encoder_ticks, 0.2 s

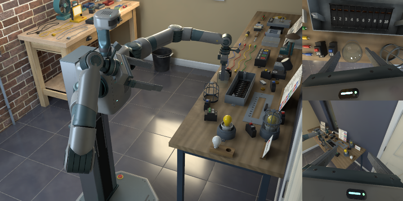R joints 80 60 -6 133 -72 90 48, 422 -245 557, 62 65 -43, 62 -75 -23, 128. L joints 82 79 -89 69 -89 83 -1, 504 748 84, 0 0 -100, 16 -99 0, 102. Torso joints 750. Base. Camera 883 -1272 1155, -36 77 -53, 92 40 -4
2959,2733,1976,3566,1230,3074,2591,128,2981,2952,1034,2835,1035,2992,2035,102,750,0,0,2048

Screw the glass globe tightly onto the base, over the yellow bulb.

2958,2734,1977,3566,1231,3073,2591,128,2963,2948,1015,2830,1046,2956,2032,102,750,0,0,2048
